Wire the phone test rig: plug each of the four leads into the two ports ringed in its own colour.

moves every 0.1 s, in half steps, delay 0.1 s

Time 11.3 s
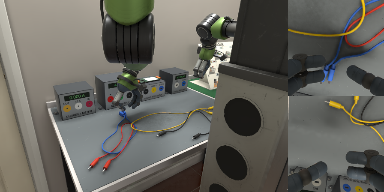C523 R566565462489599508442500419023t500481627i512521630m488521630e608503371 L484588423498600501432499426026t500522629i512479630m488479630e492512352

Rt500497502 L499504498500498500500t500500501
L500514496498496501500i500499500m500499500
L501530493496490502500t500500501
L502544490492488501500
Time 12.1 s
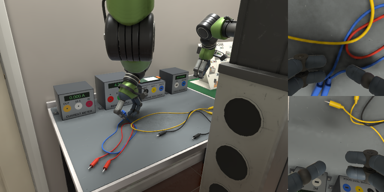C523 R566565462489599508442500419026t500478629i512521630m488521630e608503371 L484599421497600496439495421026t500522629i512479630m488479630e493512357

L501516497
hold
Li500500501m500500501
hold
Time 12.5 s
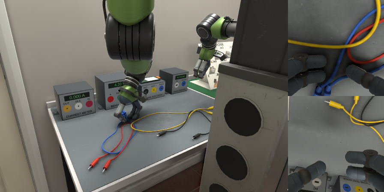C523 R566565462489599508442500419026t500478629i512521630m488521630e608503371 L484600421497600496439495421026t500522629i512479630m488479630e493512358

hold
Lt500495500i500504500m500504500
hold
Lt500495500i500505500m500505500
Lt500495500i500504500m500504500
Li500504501m500504501
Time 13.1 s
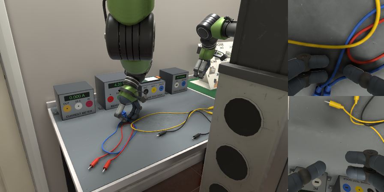C523 R566565462489599508442500419026t500478629i512521630m488521630e608503371 L484600421497600496439495421018t500518629i512483630m488483630e493512358

Lt500495500i500504500m500504500
Lt500496500i500504500m500504500
Lt500496500i500505500m500505500
Lt500496501
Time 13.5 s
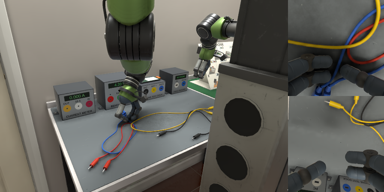C523 R566565462489599508442500419026t500478629i512521630m488521630e608503371 L484600421497600496439495421009t500514629i512488630m488488630e493512358

Lt500496501i500504501m500504501
Lt500496500i500505500m500505500
Lt500495500i500505500m500505500
Lt500495500i500505500m500505500
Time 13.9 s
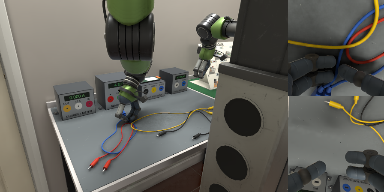C523 R566565461489599508442500419026t500478629i512521630m488521630e608503371 L484600421497600496439495421000t500510629i512493631m488492631e493512358

Li500505500m500505500
Lt500495500i500505500m500506500
Lt500499499i500502499m500504499
Lt500495497i500503497m500504497
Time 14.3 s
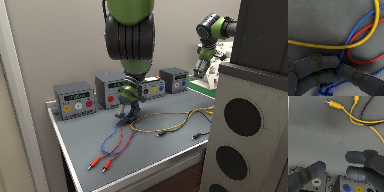C523 R566565461489599508442500419026t500478629i512521630m488521630e608503371 L484600421497600496439495421000t500509630i512496632m488495632e493512358

Lt500492495i500506496m500506496
Lt500490494i500507495m500507495
Li500507496
hold
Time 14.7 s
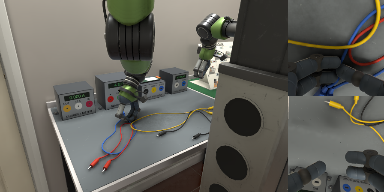C523 R566565462489599508442500419026t500478629i512521630m488521630e608503371 L484600421497600496439495421000t500509629i512497630m488496631e493512358

hold
L505502502500504500500
L509500505500510500500
L517496510500518500500
L526492515500526500500
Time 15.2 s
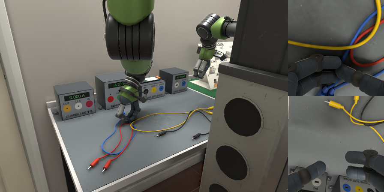C523 R566565462489599508442500419026t500478629i512521630m488521630e608503371 L485600421497600496436495423000t500508629i512498630m488496630e493512358

L540490522500532500500
L548490527502536499500
L560492534502536499500
L567494537502536499500
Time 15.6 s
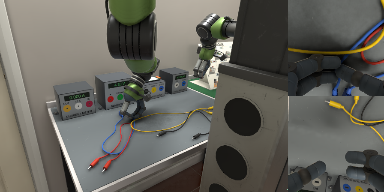C523 R566565462489599508442500419026t500478629i512521630m488521630e608503371 L492599425496600497423495436000t500508629i512498630m488497630e495511360

L569496541500532500500
L566498538500528500500
L554500530500522500500
L539500521500516500500
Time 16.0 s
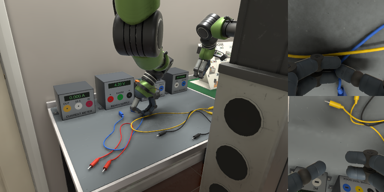C523 R566565462489599508442500419026t500478629i512521630m488521630e608503371 L503598432495600498413495451000t500508629i512498630m488497630e498510366

hold
hold
hold
hold
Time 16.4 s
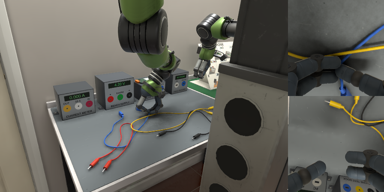C523 R566565462489599507442500419026t500478629i512521630m488521630e608503371 L506599434495600498410494456000t500508629i512498630m488497630e499510368

hold
hold
hold
hold
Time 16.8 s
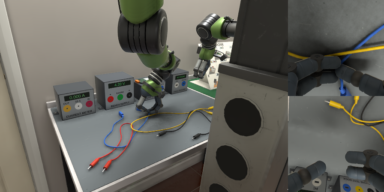C523 R566565462489599507442500419026t500478629i512521630m488521630e608503371 L506599434495600498410495456000t500508629i512498630m488497630e499510368

Lt500494497i500503498m500503498
Lt500503499i500494500m500494500
Lt500511500i500488500m500485500
Lt500514501i500483501m500483501
Lt500512502i500485501m500487501
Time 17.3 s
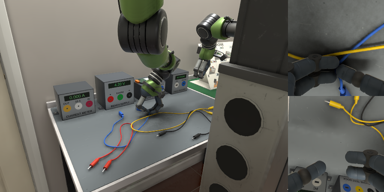C523 R566565462489599507442500419026t500478629i512521630m488521630e608503371 L506599434495600498410495456008t500514628i512490630m488488630e499510368

Lt500506501i500491501
Lt500502500
Li500499500
L500498500
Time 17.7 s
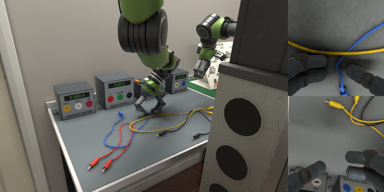C523 R566565462489599507442500419026t500478629i512521630m488521630e608503371 L506598434495600498410495456027t500522629i512479631m488479631e499510368

hold
L499492498
L499482498
L498464494502500499500
L493444488501500497500
R490502496 L483430475505502496500
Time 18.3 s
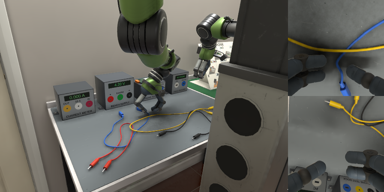C523 R566565462489599507442499419026t500478629i512521630m488521630e608503371 L506595434495600498410495456027t500522629i512479631m488479631e498510365

R475506491499498498500 L470420460506504493500
R448516485500496496500 L455430439507506491500
R418526476500494494500 L439446421508508488500
R393534471500494494500 L427468407509510485500
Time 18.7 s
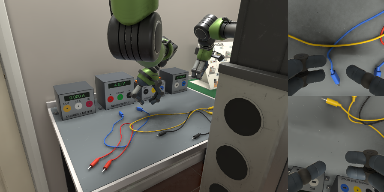C523 R561566460490599507443500418026t500478629i512521630m488521630e611505377 L501582427500600502409501458027t500522629i512479631m488479631e493512349

R374538468498492494500 L418484398513510484500
R367542467498492494500 L417492394513510484500
R366542465499492492500 L416494392513510484500
R368542464499492492500 L419488395513510484500
